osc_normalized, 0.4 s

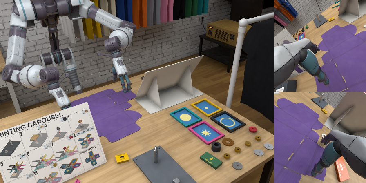R 835 -207 37, -10 0 -100, 99 4 -10, 119, tips 21 -14 152, 30 130 154, 6 130 155. L 849 150 128, -10 0 -99, -99 -4 10, 119, tips 21 14 152, 30 -130 154, 6 -130 154. Base. Camera 2092 -443 907, -74 42 -52, 52 85 -4

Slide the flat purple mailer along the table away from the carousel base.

[0.000, 0.000, 0.000, 0.000, 0.000, 0.000, -1.00, 0.000, 0.000, 0.000, 0.000, 0.000, 0.000, 0.000, 0.000, 0.000, 0.176, 0.069, -0.371, 0.000, 0.025, 0.007, -1.00, 0.000, 0.000, 0.000, 0.000, 0.000, 0.000, 0.000, 0.000, 0.000, 0.000, 0.000, 0.000]
